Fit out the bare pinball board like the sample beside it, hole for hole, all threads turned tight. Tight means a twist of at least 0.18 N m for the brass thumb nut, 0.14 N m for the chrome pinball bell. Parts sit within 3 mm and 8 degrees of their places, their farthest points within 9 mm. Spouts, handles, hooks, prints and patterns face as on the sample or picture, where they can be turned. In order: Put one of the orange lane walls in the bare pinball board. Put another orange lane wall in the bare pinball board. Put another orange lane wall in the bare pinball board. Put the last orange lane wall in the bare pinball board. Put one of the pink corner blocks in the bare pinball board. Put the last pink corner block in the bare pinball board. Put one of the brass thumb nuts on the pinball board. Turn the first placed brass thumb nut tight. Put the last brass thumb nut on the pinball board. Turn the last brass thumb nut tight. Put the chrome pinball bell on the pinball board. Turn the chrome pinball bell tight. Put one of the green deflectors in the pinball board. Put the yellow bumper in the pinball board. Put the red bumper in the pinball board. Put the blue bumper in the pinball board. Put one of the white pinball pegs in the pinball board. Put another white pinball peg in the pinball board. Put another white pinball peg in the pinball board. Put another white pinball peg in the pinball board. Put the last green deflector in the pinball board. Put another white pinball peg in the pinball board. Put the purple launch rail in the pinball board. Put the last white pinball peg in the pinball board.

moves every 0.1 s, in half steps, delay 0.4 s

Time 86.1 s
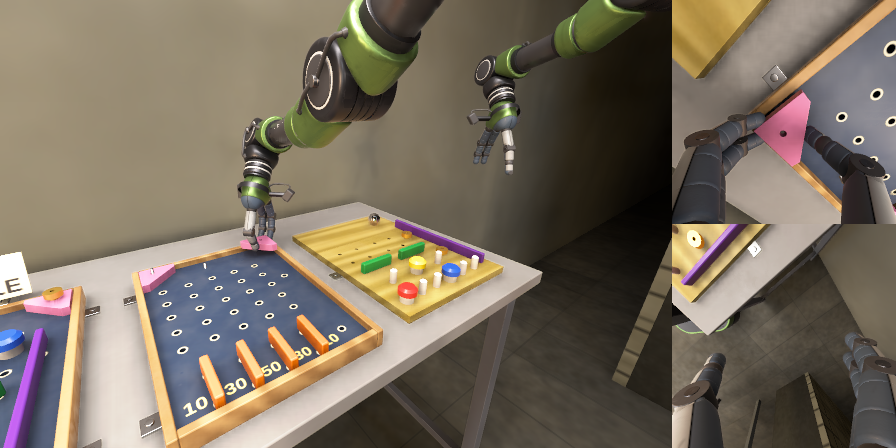C521 R601538459500600500496500600126t500425646i512574647m488574647e623452399 L450577421498600503481502402039t500528644i512472646m488472646e499494367

hold
hold
hold
L503494495
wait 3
L503496495t500491498i500509497m500508498
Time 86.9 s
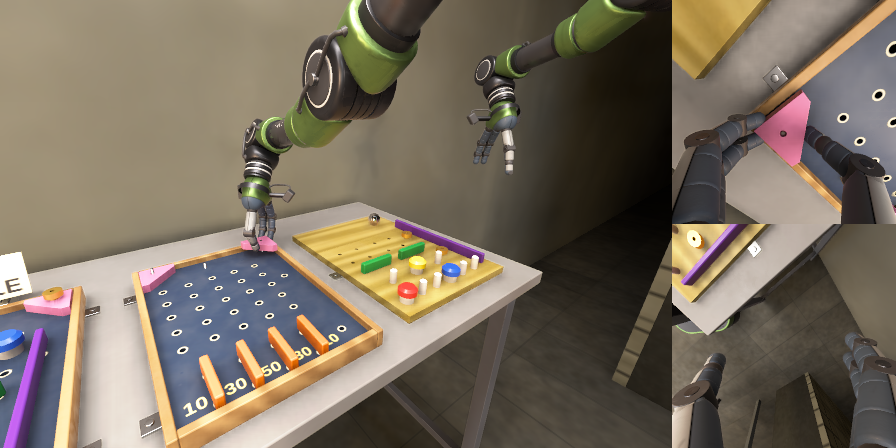C521 R601538459500600500496500600126t500425646i512574647m488574647e623452399 L451577421498600503481502402039t500528644i512472646m488472646e499493367

Lt500496499i500504499m500504499
L503494495t500501500i500499500m500499500
Lt500502500i500498500m500498500
Lt500503500i500497500m500497500
Lt500504500i500496500m500496500
Lt500505500i500495500m500494500
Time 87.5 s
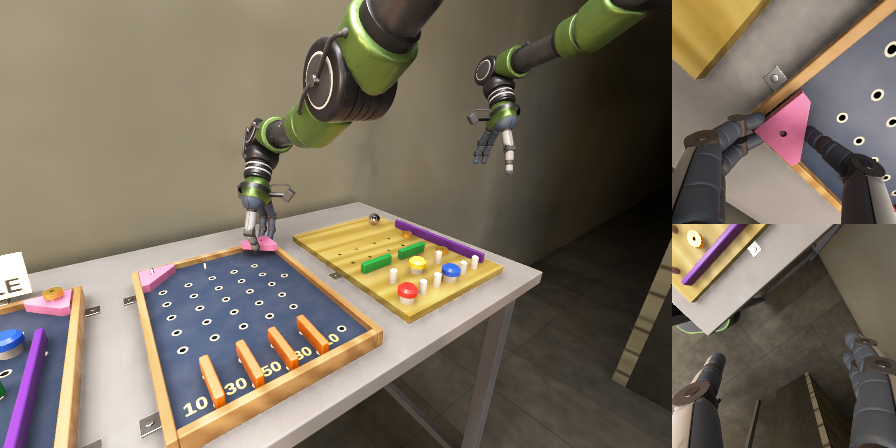C521 R601538459500600500496500600126t500425646i512574647m488574647e623452399 L451577421498600503481502402040t500528645i512472646m488472646e500494367

hold
Lt500503501
Lm500499500
hold
hold
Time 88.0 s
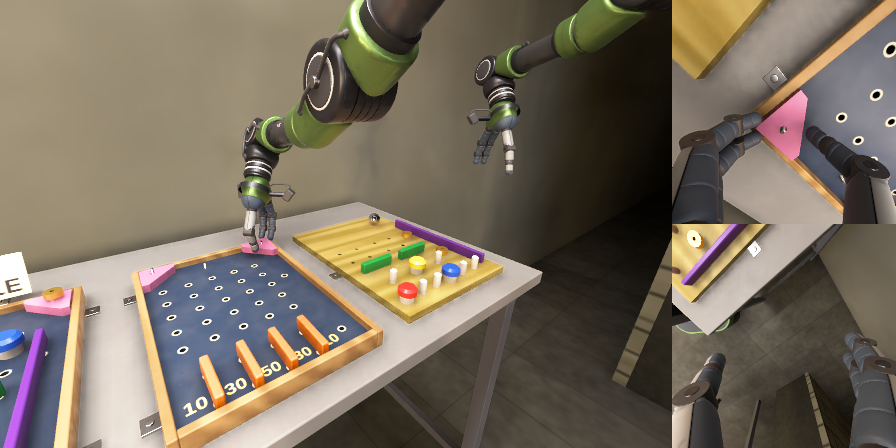C521 R601538459500600500496500600126t500425646i512574647m488574647e623452399 L451576421498600503481502402047t500532645i512468646m488468646e500494367

L502488497t500495500i500506500m500506500
L503478495i500510500m500510500
L505460496503502502500t500495500i500505500m500505500
L512448496508504506500t500495500i500505500m500505500
L531452495512516511500t500495500i500503500m500503500
L553468491515528513500t500496499
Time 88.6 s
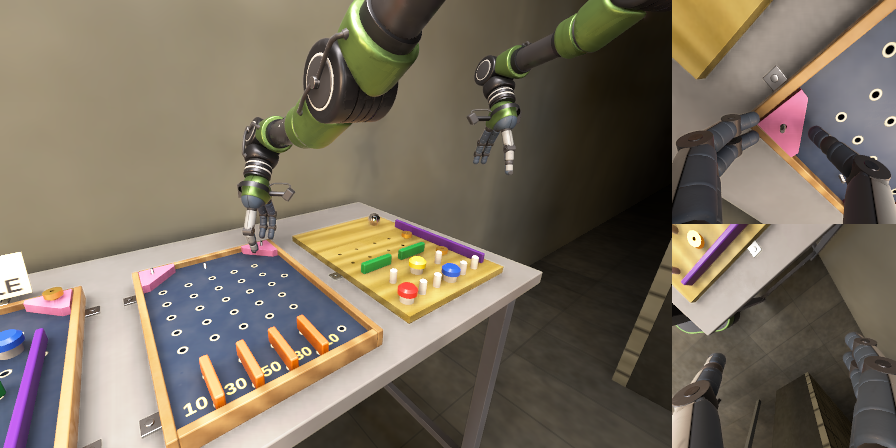C521 R601538459500600500496500600126t500425646i512574647m488574647e623452399 L451576421498600503481502402051t500534646i512467646m488467646e500494367

L577484491510542510500t500487496i500511498m500511498
L592492494501552506500t500495499i500503500m500503500
L599496494494558501500t500489497i500508498m500508498
L601500496490560500500t500505502i500496501m500496501
L601500496491560499500t500506502
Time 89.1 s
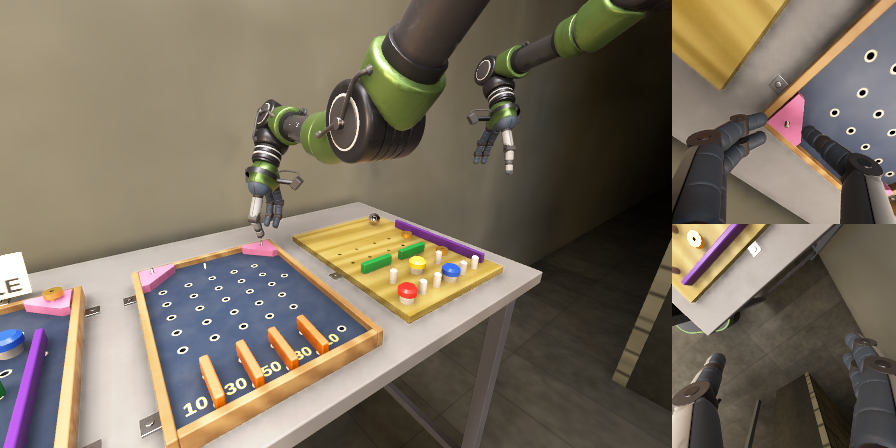C521 R601538459500600500496500600126t500425646i512574647m488574647e623452399 L456567421493599511470508405036t500527645i512474646m488474646e508506358

L601498496491560499500
L601498496491560499500
L602498494491560499500
L602498494493560500500
L601498493494558498500
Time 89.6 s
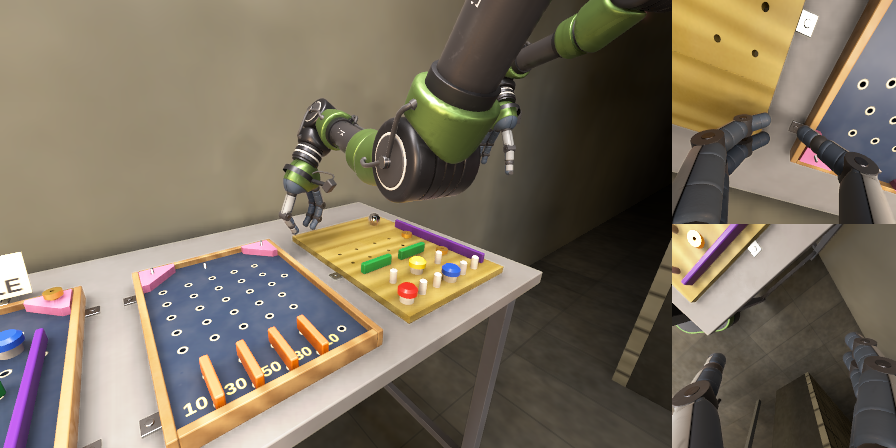C521 R601538459500600500496500600126t500425646i512574647m488574647e623453399 L478567420497600509432504427031t500524645i512477646m488476646e522517348

L599498494496558499500
L601500496496558499500
L601500496497560500500
L602498494498560499500
L602498494500560500500
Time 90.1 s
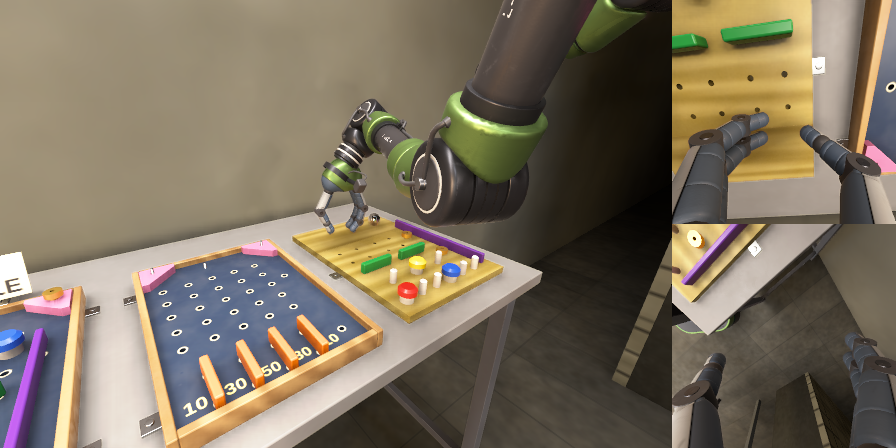C521 R601538459500600500496500600126t500425646i512574647m488574647e623452399 L500567419500600503406501465034t500526645i512475646m488475647e532522340

L602498494500560500500
L601500493500560500500
L599498494500560500500
L599498494500558500500
L599498494500558500500
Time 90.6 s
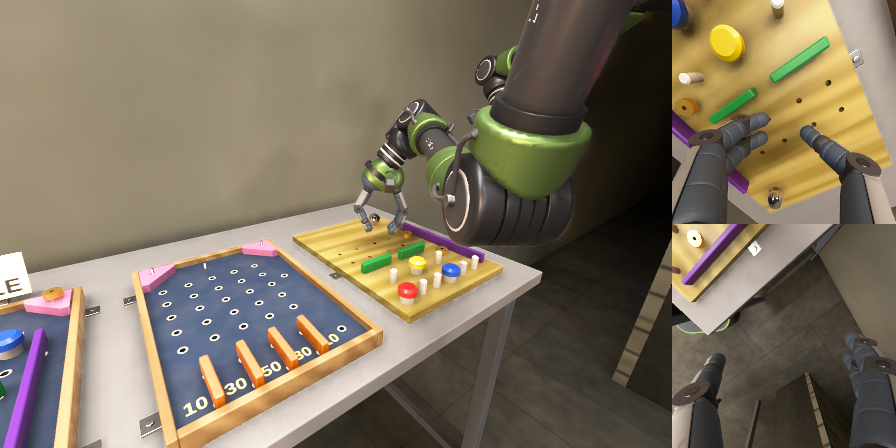C521 R601538459500600500496500600126t500425646i512574647m488574647e623453398 L521567419500600501400500506034t500526645i512475646m488475647e539525331

L597502495500556500500
L589508495500554500500
L571524496500542500500
L550538496500530497500
L527542497
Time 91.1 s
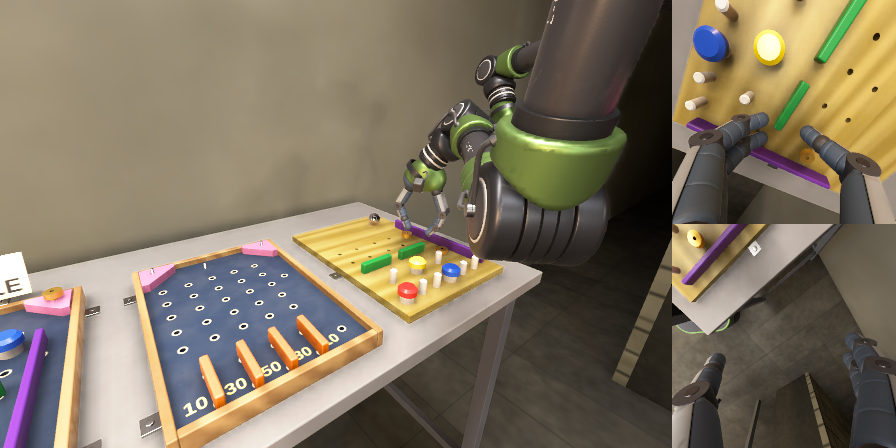C521 R601538459500600500496500600126t500425646i512574647m488574647e623453398 L545567418500600500416499554034t500526645i512475646m488475647e543527325

L510532497501506498500
L502518497
hold
L501500498500500500500
hold
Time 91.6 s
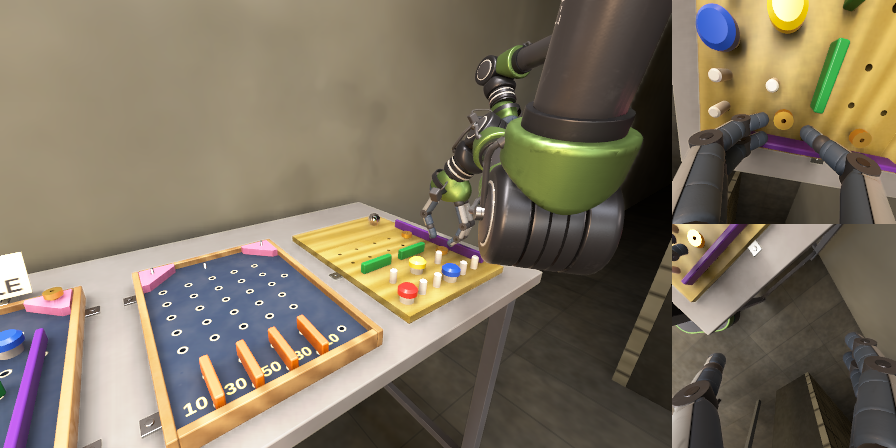C521 R601538459500600500496500600126t500425646i512574647m488574647e623453399 L558574418500600500432500574034t500526645i512475646m488475647e544527322

hold
hold
hold
L498500499
L497500500
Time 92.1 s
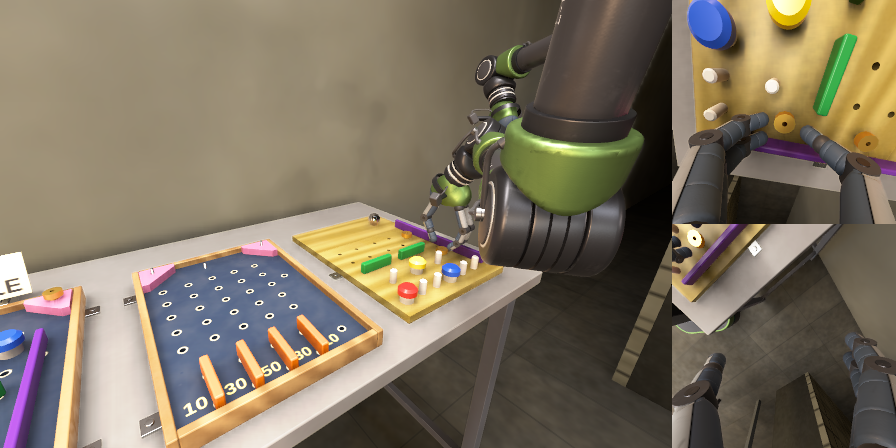C521 R601538459500600500496500600126t500425646i512574647m488574647e623453399 L558575418500600500433500574034t500526645i512475646m488475647e544527322

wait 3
L500506497
L498512499
L498520499
L500520500
L500518500
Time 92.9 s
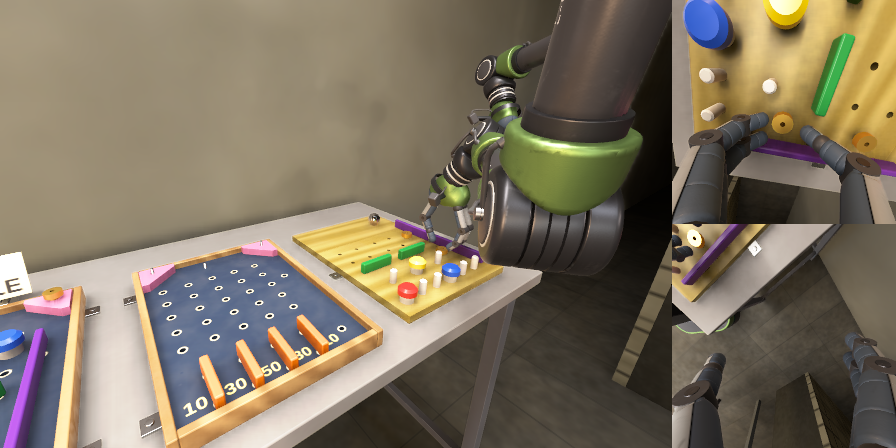C521 R601538459500600500496500600126t500425646i512574647m488574647e623453399 L558575418500600500433500574034t500526645i512475646m488475647e544527322

L501512498
hold
hold
hold
L501500496t500496500i500504500m500504500
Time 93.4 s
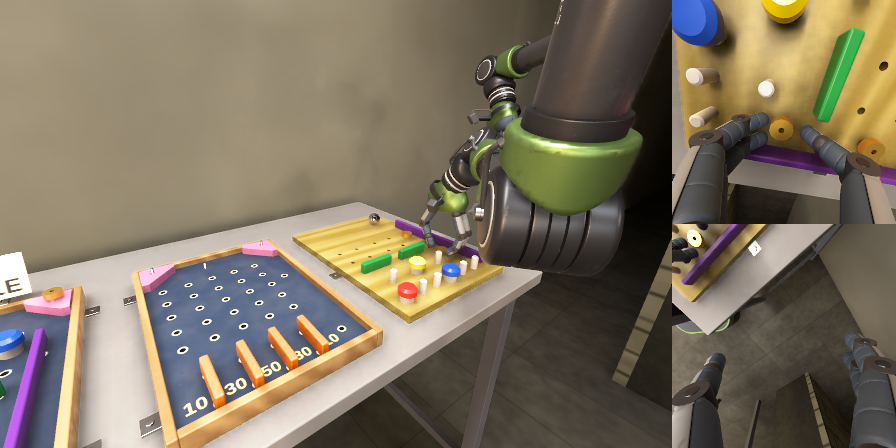C521 R601538459500600500496500600126t500425646i512574647m488574647e623453399 L557579418500600500433500574034t500526645i512475646m488475647e544527322

Lt500488500i500512500m500512500
L502500497t500488500
Lt500496500i500501500m500502500
L501500498t500497498i500502499m500502499
Lt500493496i500505497m500505497
Lt500490496i500508497m500509497
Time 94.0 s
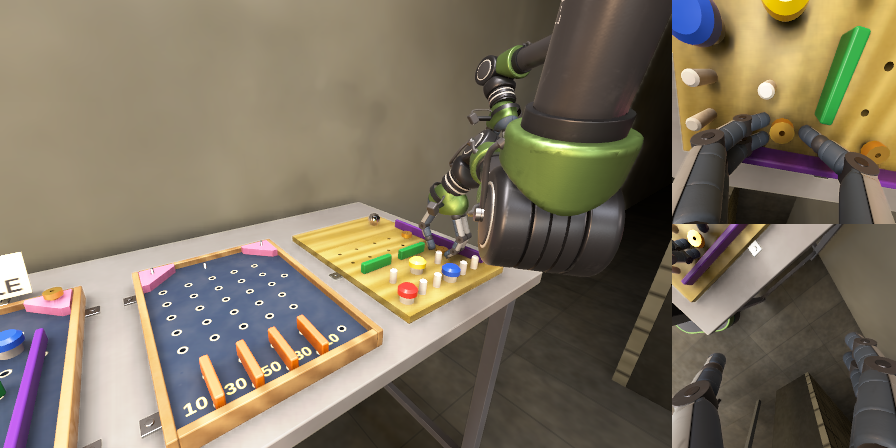C521 R601538459500600500496500600126t500425646i512574647m488574647e623453399 L557580418500600500433500574031t500525645i512477646m488476647e544527322

L501498498
L501490498i500508498
L500480497
L492458497500498500500
L479440492500494500500
